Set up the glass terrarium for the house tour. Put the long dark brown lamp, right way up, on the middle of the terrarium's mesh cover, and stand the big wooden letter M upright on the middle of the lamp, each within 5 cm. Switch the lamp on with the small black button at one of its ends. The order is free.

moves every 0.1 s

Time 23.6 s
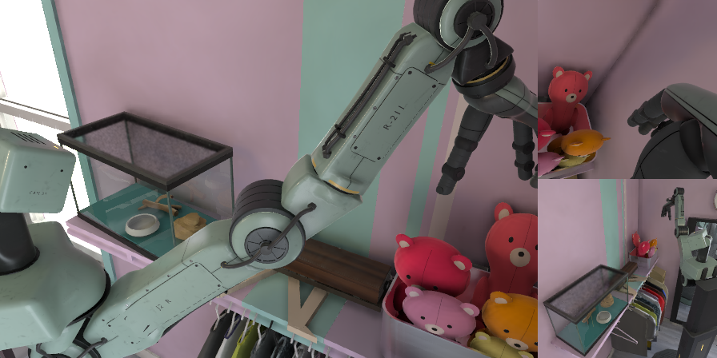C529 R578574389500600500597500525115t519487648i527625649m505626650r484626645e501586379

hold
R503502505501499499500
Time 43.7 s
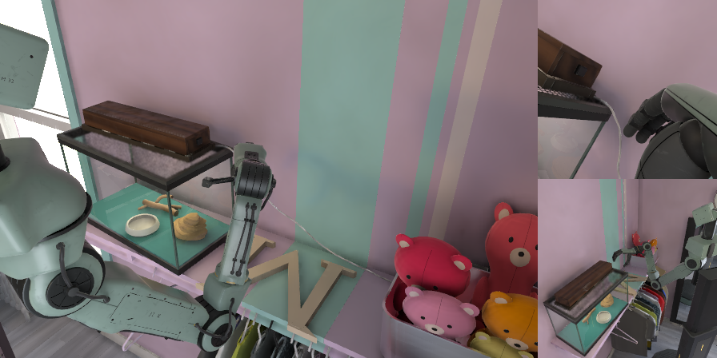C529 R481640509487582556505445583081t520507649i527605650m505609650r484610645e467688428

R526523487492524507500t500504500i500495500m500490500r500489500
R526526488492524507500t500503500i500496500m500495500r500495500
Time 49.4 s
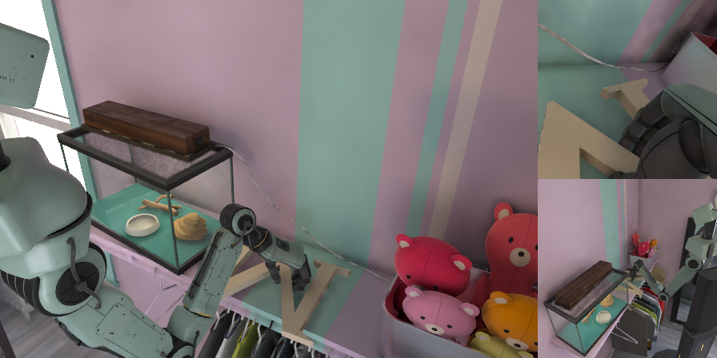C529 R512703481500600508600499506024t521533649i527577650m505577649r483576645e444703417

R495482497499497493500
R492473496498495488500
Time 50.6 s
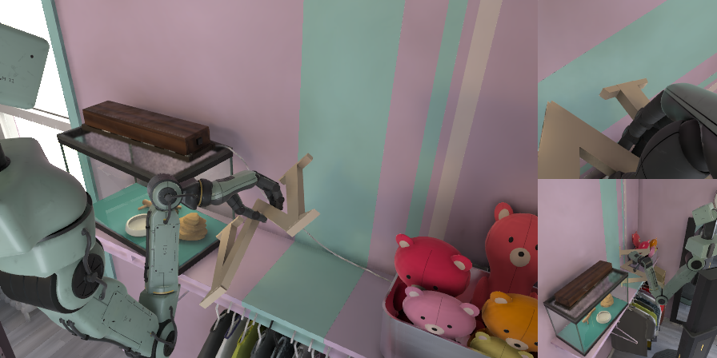C529 R498644482570571503560439553024t521533649i527577650m505577649r483576645e433700429

R476445514487488485500
R474447515487488485500
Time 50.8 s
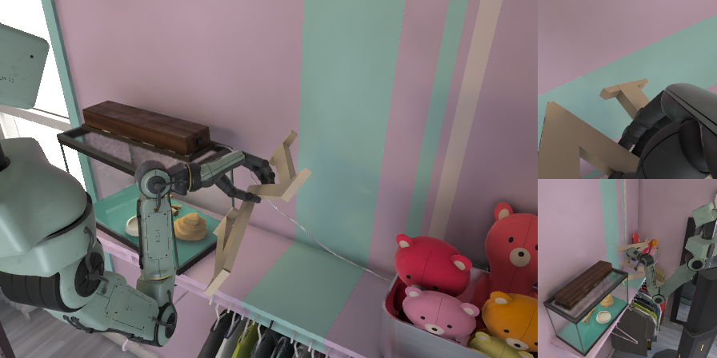C529 R495635484576565503550438561024t521533649i527577650m505577649r483576645e431695438

R471449517487488486500t499537485r501497500
R468450518486489486500
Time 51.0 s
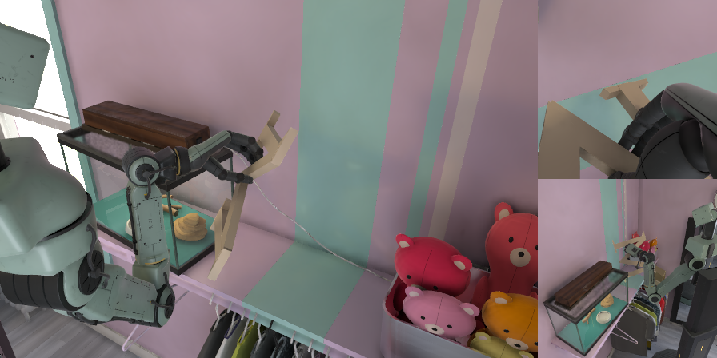C529 R487620489584554505534441573024t521533649i527577650m505577649r484576645e429689446

R467452519486489486500
R465454520486488486500r500496499
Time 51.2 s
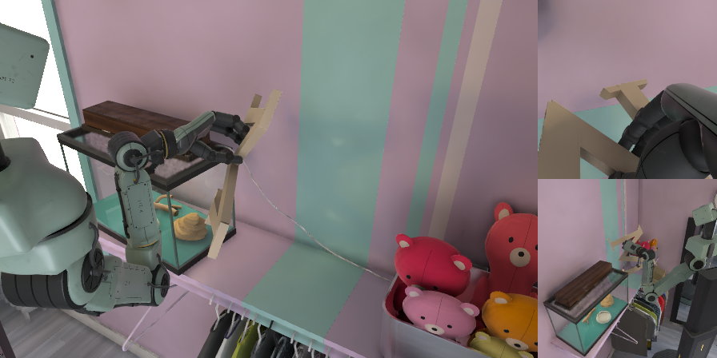C529 R480609493589545506521446582024t521533649i527577650m505577649r484576645e424682455

R462456521486488486500
R460459522486488487500
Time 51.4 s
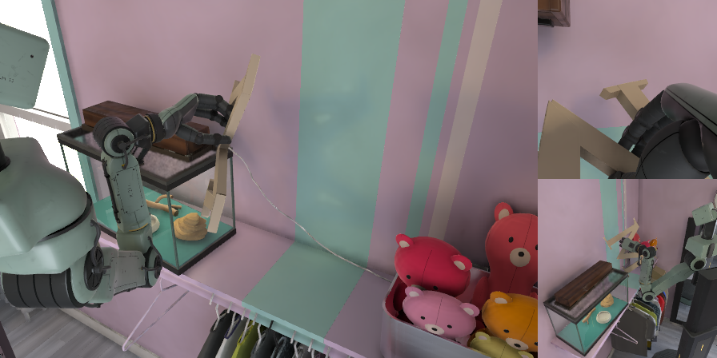C529 R474601497592538509511452587024t521533649i527577650m505577649r484576645e418674462

R459461523486487487500
R457465525486487487500
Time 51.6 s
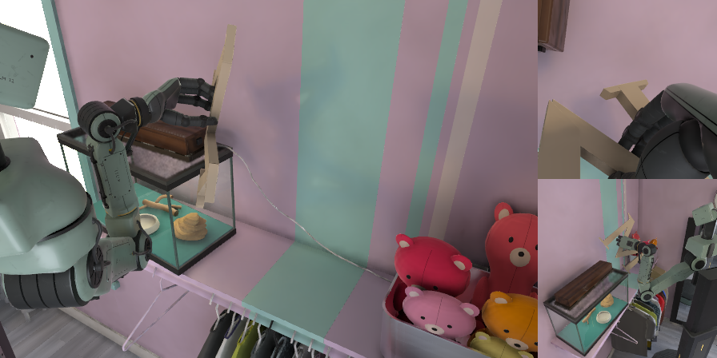C529 R463590504595528516495463593024t521534649i527577650m505577649r484576645e411666467

R456469527486487487500
R454473529485486487500
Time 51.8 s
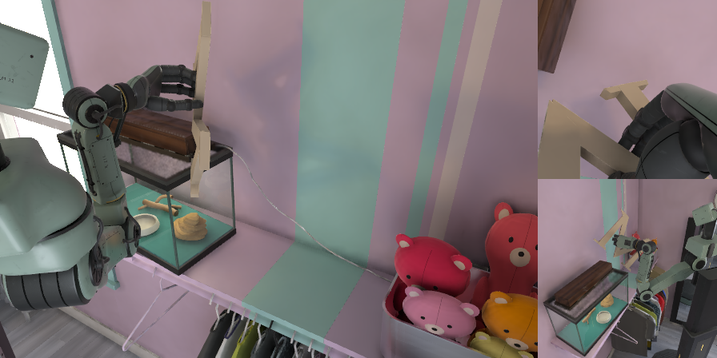C529 R456585508595522521486472595024t521534649i527577650m505577649r484576645e404660470

R453477530485486487500t497537485r501496499
R453482531486485488500
